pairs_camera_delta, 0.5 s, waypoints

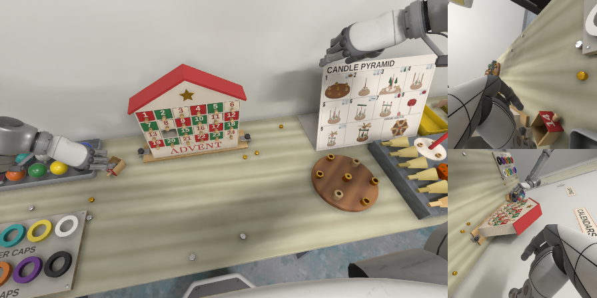R 287 -221 550, -8 0 100, -99 9 -8, 34, tips 13 16 134, 16 85 135, 6 47 80, -11 43 71. L -389 37 698, 24 10 96, -90 -34 26, 37, tips 13 -14 134, 17 -88 135, 7 -47 80, -11 -43 71. Base. Camera 660, 0 -60 -80

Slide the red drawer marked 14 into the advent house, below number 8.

R: position x=+0 y=+0 z=+0 thumb thumb_x=+0 thumb_y=+0 thumb_z=+0 index index_x=+0 index_y=-1 index_z=+0 middle middle_x=+0 middle_y=+0 middle_z=-1 ring ring_x=+0 ring_y=+0 ring_z=+0 | L: position x=+0 y=+27 z=+37 rotation rx=+0.2 ry=+0.2 rz=+0.3 grip=-17 thumb thumb_x=+2 thumb_y=-12 thumb_z=+0 index index_x=+0 index_y=+10 index_z=+0 middle middle_x=+0 middle_y=-1 middle_z=+0 ring ring_x=+0 ring_y=+0 ring_z=+1 | base forward=+0 left=+0 turn_left=+0.0
